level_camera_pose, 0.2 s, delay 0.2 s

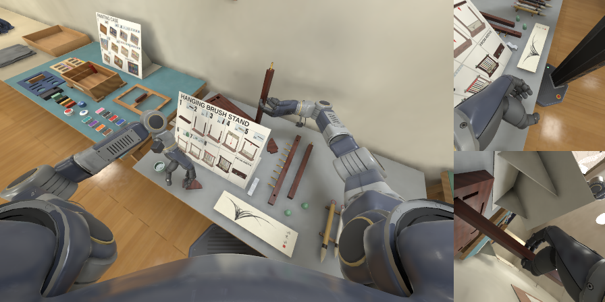R 169 458 560, -66 -2 75, -75 4 -66, 17, tips 16 30 124, 24 62 126, 6 62 125, -10 43 56, -22 42 50. L -180 535 200, -31 76 -57, -91 -41 -6, 43, tips 15 -18 124, 21 -76 125, 4 -76 125, -13 -77 122, -28 -79 109. Base. Head 0 57. Camera 674, 0 84 54, 100 0 0
R542614390434498575425504434017t500500500i500500500m500500500r500500500l500500500 L455634300469576443409459494043t500500500i500500500m500500500r500500500l500500500 B500500500 E500500

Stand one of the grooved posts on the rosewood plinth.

R542616390434498575425504434002t502514496i499491497m500495498l501499500 E500499
